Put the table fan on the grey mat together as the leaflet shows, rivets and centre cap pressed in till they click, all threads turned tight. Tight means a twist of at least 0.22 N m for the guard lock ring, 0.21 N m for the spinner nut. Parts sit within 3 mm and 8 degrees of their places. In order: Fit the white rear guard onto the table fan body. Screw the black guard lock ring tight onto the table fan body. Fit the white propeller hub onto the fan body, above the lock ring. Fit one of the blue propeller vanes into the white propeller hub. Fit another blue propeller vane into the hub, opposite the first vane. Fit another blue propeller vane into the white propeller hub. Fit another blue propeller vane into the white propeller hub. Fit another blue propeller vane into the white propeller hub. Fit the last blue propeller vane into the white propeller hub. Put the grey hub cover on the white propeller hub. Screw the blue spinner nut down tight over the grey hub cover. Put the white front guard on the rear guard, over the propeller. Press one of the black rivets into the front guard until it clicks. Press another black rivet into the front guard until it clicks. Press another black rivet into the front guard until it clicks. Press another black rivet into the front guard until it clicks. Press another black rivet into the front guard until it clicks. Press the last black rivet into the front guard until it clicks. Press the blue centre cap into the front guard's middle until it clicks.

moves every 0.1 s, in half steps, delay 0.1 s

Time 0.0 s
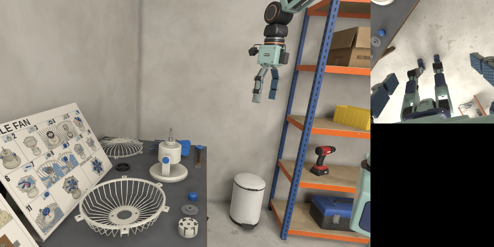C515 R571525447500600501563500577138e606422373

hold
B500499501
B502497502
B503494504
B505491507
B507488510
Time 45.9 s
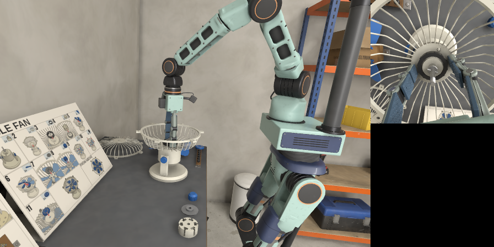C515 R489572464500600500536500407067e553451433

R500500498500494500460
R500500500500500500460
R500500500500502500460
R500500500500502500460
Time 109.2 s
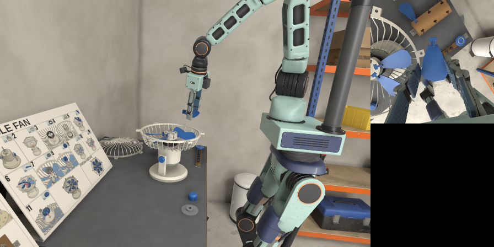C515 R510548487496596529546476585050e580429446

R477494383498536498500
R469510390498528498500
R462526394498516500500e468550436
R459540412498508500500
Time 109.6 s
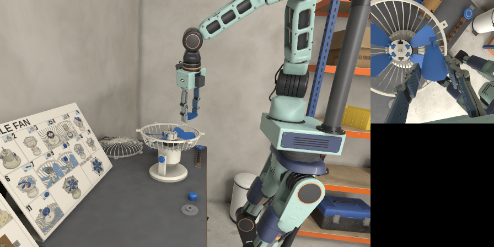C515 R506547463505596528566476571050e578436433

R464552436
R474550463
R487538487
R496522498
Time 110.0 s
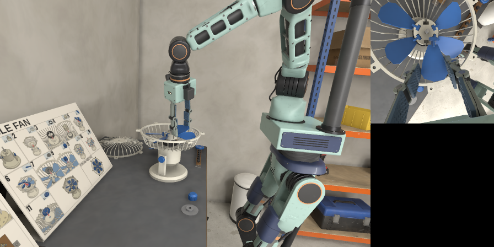C515 R498556448507596528568475569050e570446422

R500510500
R500502500
hold
hold
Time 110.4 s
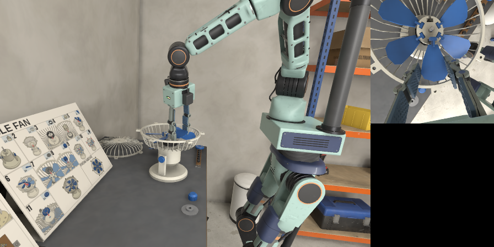C515 R498559447506596527568476569050e569447422

R500502500
R500504498
R500504498
R500504498
R500508500
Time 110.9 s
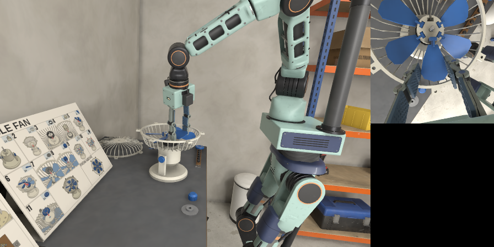C515 R498560447506596527568476569050e569448422

R500510500
R500510500
R500508500
hold
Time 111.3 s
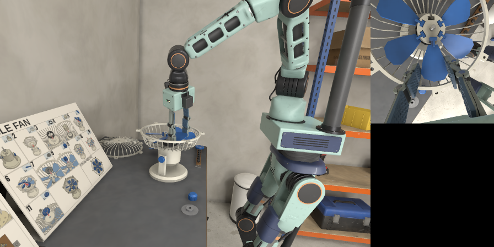C515 R498562447506596527568476569050e568449421

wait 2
R500502500
R500506500
R500510500
R500514500
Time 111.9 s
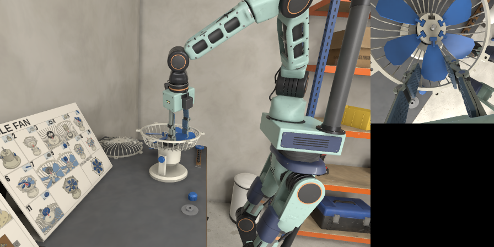C515 R498563447506596527568476569050e568449421

R500512500
R500506502
R500502502
R500500500500500500510
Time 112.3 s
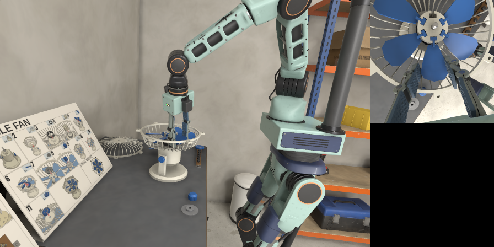C515 R498565447506596527568476569050e567450421

R500500500500500500506
hold
R500500500
hold
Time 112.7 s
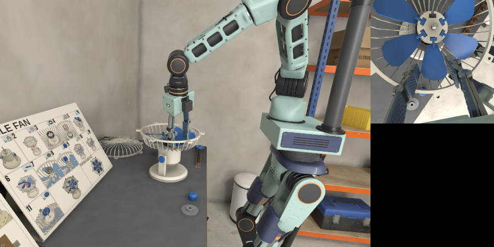C515 R498565447506596527568476569056e567450421

hold
R500488500
R500474500
R500458500
R500450500
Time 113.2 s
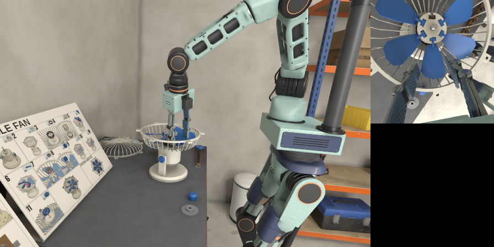C515 R498563447506596527568476569056e568449421

R496452506
R489458521500500500503e507486514
R481464549496494500500e496482530
R472468576490484501500e485472553
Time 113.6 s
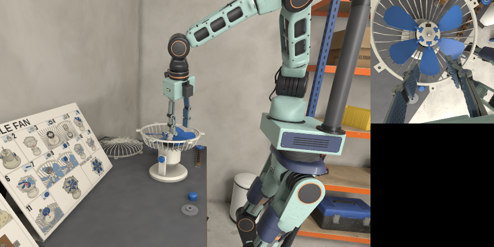C515 R497552449505596527568477569058e571444425

R468476598482474499500e474466574
R466488606478466499500
R464498608476462499500
R462504608476462497500
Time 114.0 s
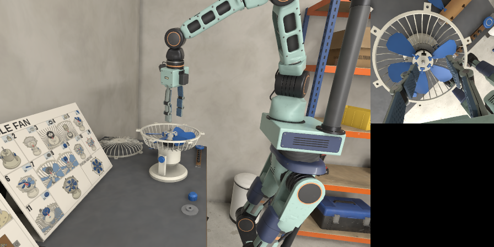C515 R490547469502599516554486583059e565438440

R458512605476464497500
R456522603476464495500
R452534597478464493500
R449546591477464491500e407576586
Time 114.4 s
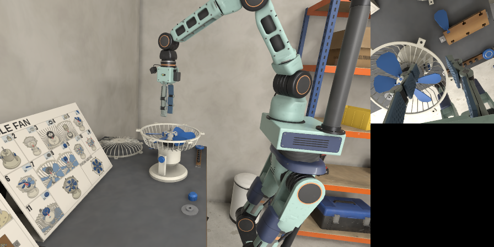C515 R481549493503600498528502596059e550441460

R450564575477466491500e409592583
R455582559479466489500
R464598538483468489500
R475608523485472491500
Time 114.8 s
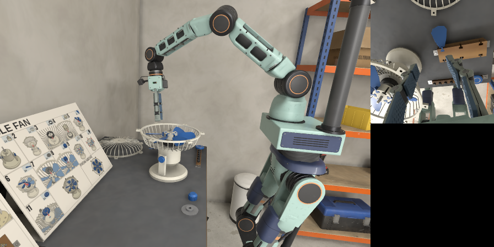C515 R471563510514598483502517599059e530461479

R487602511490482495500
R494590504494490496500
R496566500
R498540500
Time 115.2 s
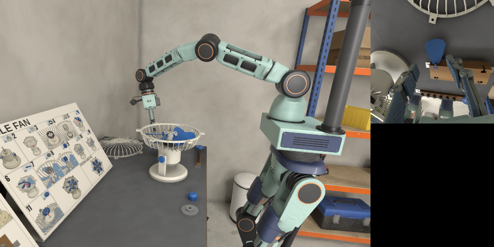C515 R467585513524594477488526596059e521484490

R500518500
hold
hold
hold
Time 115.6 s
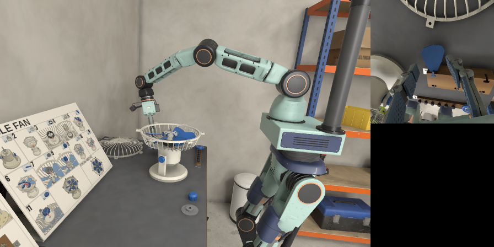C515 R467590513523595477488526596059e520487491

hold
R502510496502498500500
R504522494504496500500
R504528496
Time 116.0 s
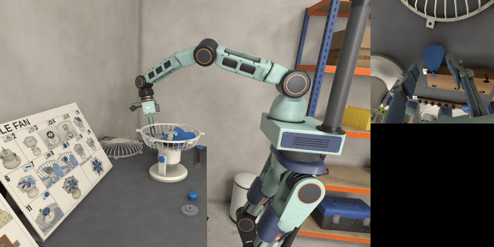C515 R467591513523595478488525596059e520487490

R502530498
R500530500
R500528500e496520496
R500520500
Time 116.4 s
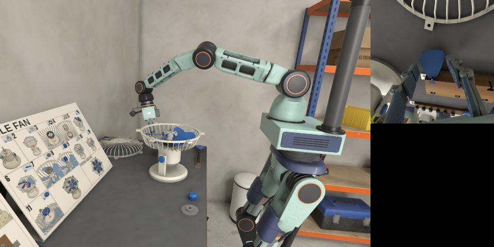C515 R467598512524595479486524596059e519490490

R500514500
hold
hold
R500500500500500502460
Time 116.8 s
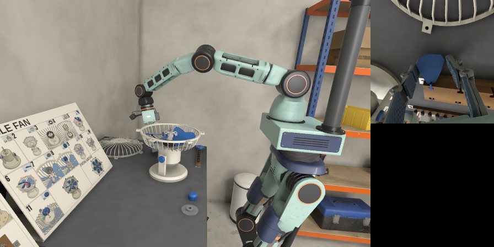C515 R467601512524595479487524596059e518493489

R500500500500500502460
R500500500500500500460
R500500500500500500460
R500500500500500500490
